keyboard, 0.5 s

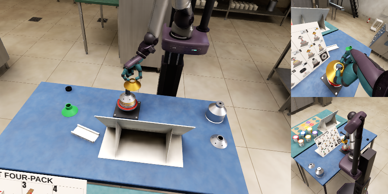R -23 658 819, 10 93 -36, -96 0 -26, 17, tips 17 25 107, 17 69 108, 6 45 62, -10 43 56, -22 42 51. Base. Camera 893, 5 68 73, 100 -7 0

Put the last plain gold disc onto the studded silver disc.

> a14 f1 w6 x15
